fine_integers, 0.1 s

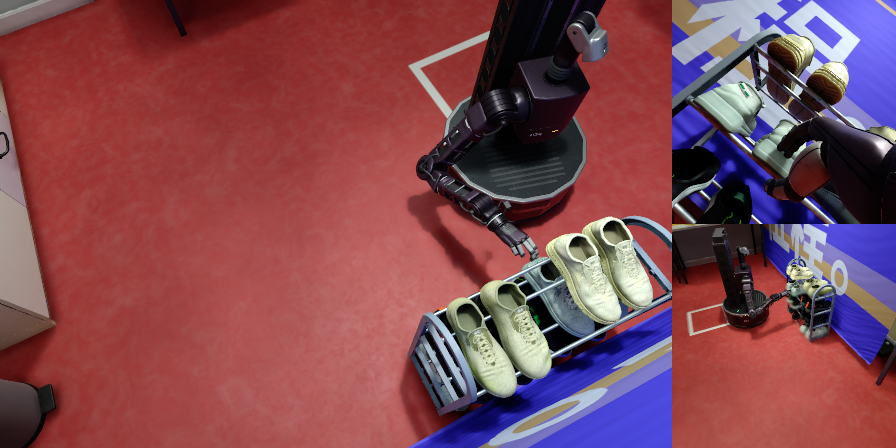R 489 -165 383, 72 33 -61, 56 26 79, 36, tips 13 15 104, 20 64 105, 5 62 105, -8 34 56, -18 33 50. Base. Camera 911 -730 1743, -43 1 -90, 17 98 -7
48936,-16509,38297,13256,20729,10181,3578,1254,1476,10440,1985,6379,10493,526,6249,10459,-839,3398,5554,-1830,3302,4959,0,0,0

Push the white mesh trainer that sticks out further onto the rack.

49678,-16437,38187,13275,20751,10168,3678,1266,1511,10491,1970,6424,10521,526,6384,10520,-846,3399,5608,-1814,3306,4925,7,0,2
